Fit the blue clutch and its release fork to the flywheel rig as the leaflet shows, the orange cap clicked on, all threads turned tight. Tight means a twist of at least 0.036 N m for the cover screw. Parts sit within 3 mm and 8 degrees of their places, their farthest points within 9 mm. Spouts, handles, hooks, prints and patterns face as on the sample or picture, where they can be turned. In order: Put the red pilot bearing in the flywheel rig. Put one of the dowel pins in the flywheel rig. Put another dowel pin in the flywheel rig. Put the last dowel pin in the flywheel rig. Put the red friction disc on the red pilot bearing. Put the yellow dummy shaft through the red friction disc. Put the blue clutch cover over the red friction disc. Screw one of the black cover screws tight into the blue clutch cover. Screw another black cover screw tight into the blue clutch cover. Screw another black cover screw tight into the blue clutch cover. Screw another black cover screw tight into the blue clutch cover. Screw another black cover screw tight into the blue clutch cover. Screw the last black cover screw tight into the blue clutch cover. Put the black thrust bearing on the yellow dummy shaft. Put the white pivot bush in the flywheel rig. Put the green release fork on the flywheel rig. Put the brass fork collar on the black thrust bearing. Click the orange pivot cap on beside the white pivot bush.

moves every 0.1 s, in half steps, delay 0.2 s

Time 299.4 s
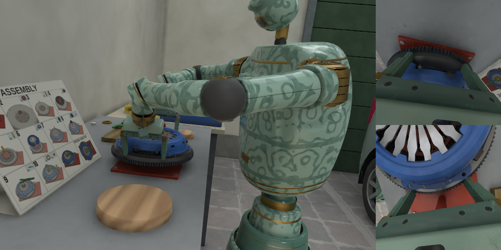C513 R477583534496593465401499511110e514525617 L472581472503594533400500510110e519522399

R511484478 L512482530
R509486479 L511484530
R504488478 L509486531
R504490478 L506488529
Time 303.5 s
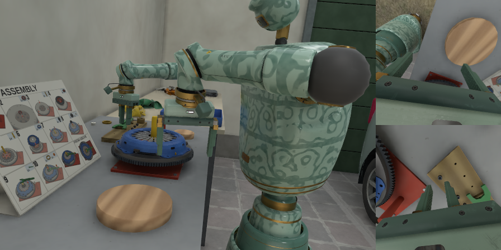C513 R438582558501600499419501558028e497522599 L504559417500599513401502487110e561505364

L554484418487490499500
L553484421487490499500
L550486426487490499500
L538490444491494498500
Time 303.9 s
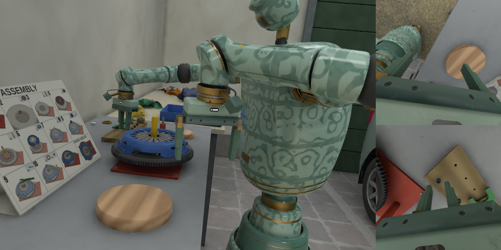C513 R438585558500600500419500559028e497523599 L515555400499600505402500480110e578506360

L523494464494496500500
L511498480
L504500493498498499500
hold
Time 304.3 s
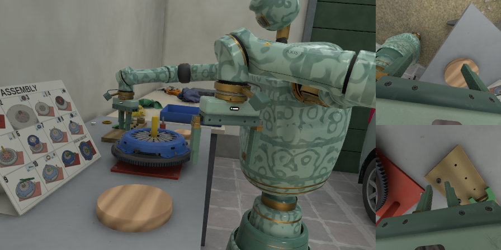C513 R438585558500600500419500558028e497523599 L521553392499600500403499476110e586508359

hold
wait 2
L502504501
hold
hold
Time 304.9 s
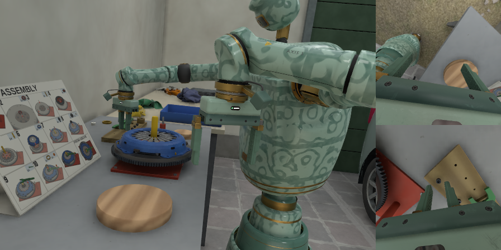C513 R438585558500600500419500558028e497523599 L521553392500600499403499476110e586508359

hold
R500508500
R500516500
R500528500
R500534500
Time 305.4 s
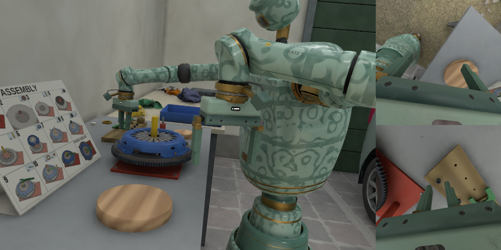C513 R438586558500600500419500558028e497524599 L521553392500600499403499476110e586508359

R500530500
R500522500
R500512500
hold
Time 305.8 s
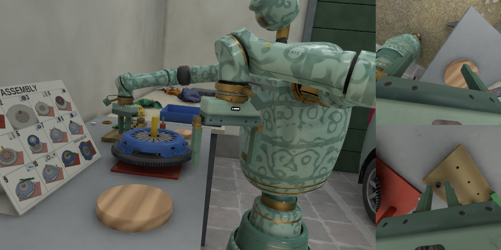C513 R438592558500600500419500558028e497527598 L521553392500600499403500476110e586508359

hold
R500502500500500500472
hold
hold
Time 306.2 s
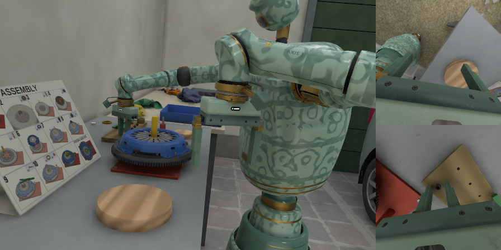C513 R438593558500600500419500558026e497527598 L521553392500600499403499476110e586508359

hold
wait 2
R502488501
R502472501
R504456499
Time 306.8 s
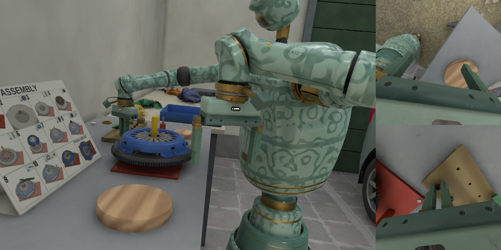C513 R438592558500600500419500558012e497526598 L521553392500600499403500476110e586508359

R507446496
R520432490
R537420483501498498500
R557422474 L502502499
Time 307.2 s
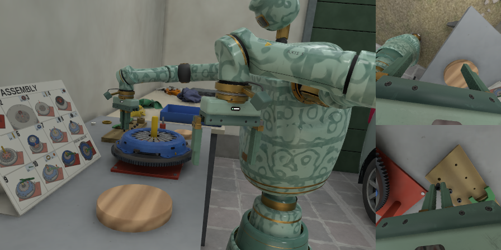C513 R440580557499600500419500559012e498521600 L521553392500600499403500476110e586508359

R571432466
R580448459500498500500
R588458457
R593468453
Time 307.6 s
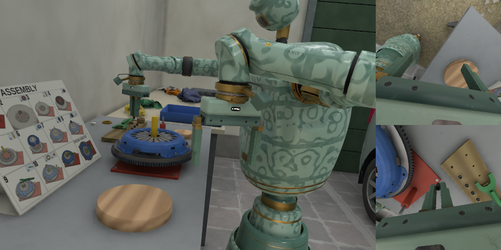C513 R453565550499600500418499558012e500514604 L521553392500600499403500476110e586508359

R595476453501498498500
R594486451
R596494450
R596510450499498498500
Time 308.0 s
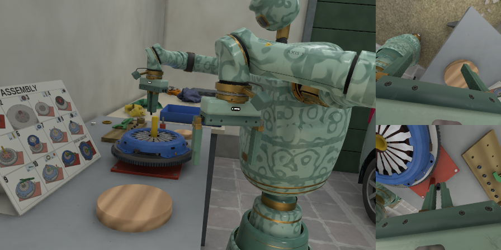C513 R472560540499600500418499557012e501509605 L521553392500600499403500476110e586508359

R591526454
R568550467
R542564478
R520558490
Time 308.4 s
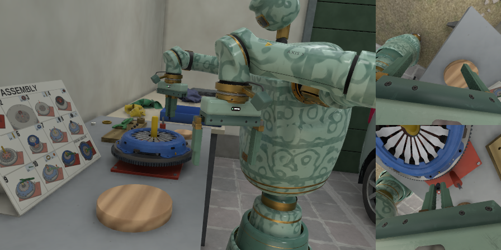C513 R489564530499600501417499556012e498510601 L521553392500600499403499476110e586508359

R509540495498498499500
R502520499
hold
hold
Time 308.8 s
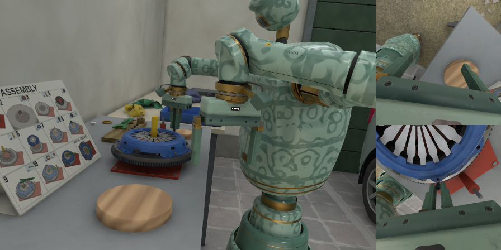C513 R492573529501600500417501555012e498515601 L521553392500600499403499476110e586508359

hold
R502512499
R502524499501500502500
R500526500
R500522500
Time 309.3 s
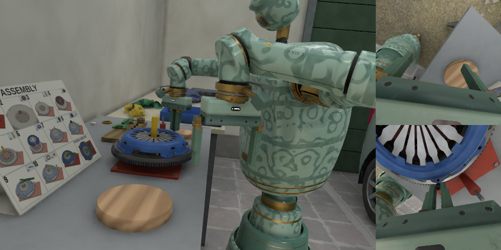C513 R492575529500600500417500555012e498516601 L521553392500600499403499476110e586508359

R500518500
R502518499
R502516499
R500514500
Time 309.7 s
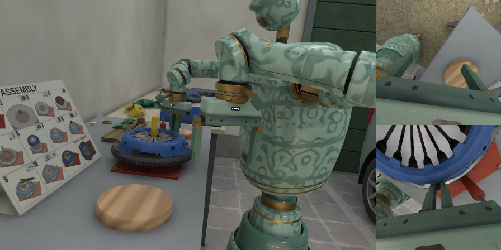C513 R492579529500600500417500555012e498519600 L521553392500600499403499476110e586508359

hold
hold
hold
R500502500500500500510
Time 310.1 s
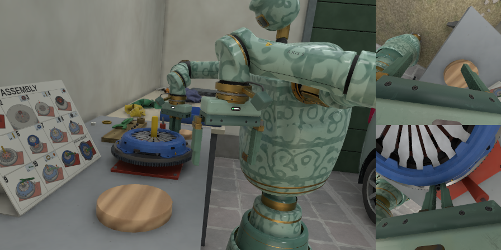C513 R492580529500600500417500555012e498520600 L521553392500600499403499476110e586508359

R500502500500500500504
hold
hold
R510502506
R522504511
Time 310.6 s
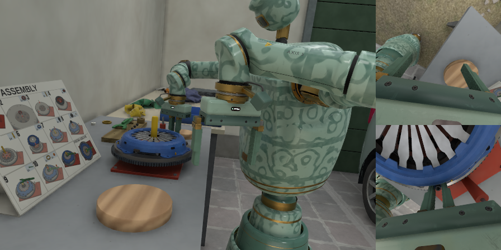C513 R492580529500600500417500555016e498520600 L521553392500600499403500476110e586508359

R517504516
R499504519
R484502509
R480502489
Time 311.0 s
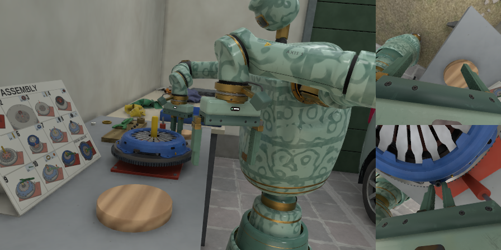C513 R494580531500600500417500555016e500520603 L521553392500600499403500476110e586508359

R487502477
R497502476
R512502492
R524502510
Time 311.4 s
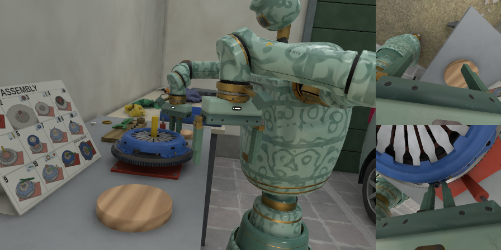C513 R492581529500600500416500555016e498520600 L521553392500600499403499476110e586508359

R518502520
R500502521
R484500509
R478502489
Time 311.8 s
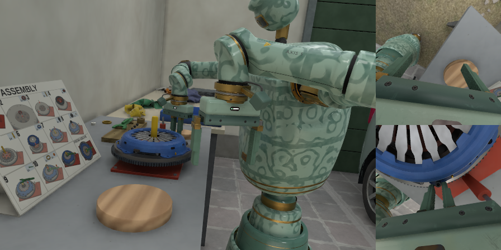C513 R494581531500600500417500555016e500520603 L521553392500600499403500476110e586508359

R487502477
R497502476
R512502492
R524502510
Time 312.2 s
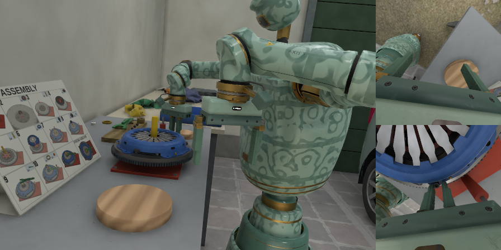C513 R492581529500600500416500555016e498520600 L521553392500600499403499476110e586508359

R518502520
R500502521
R484502509
R478502489
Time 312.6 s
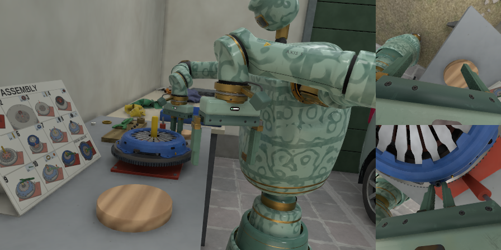C513 R494581531500600500417500555016e500520603 L521553392500600499403500476110e586508359

R487502477
R497504476
R512504492
R524502510
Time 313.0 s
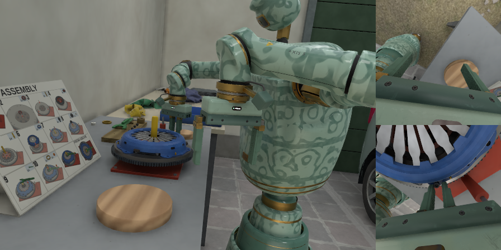C513 R492581529500600500416500555016e498520600 L521553392500600499403499476110e586508359

R518502520
R500502521
R484502509
R478502489
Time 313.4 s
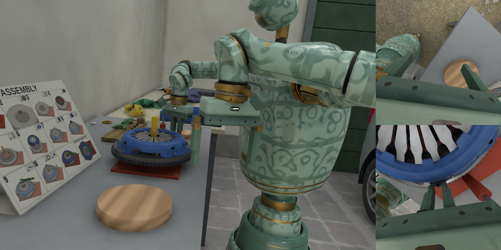C513 R494581531500600500417500555016e500520603 L521553392500600499403500476110e586508359

R487502477
R497502476
R514502492
R524502510
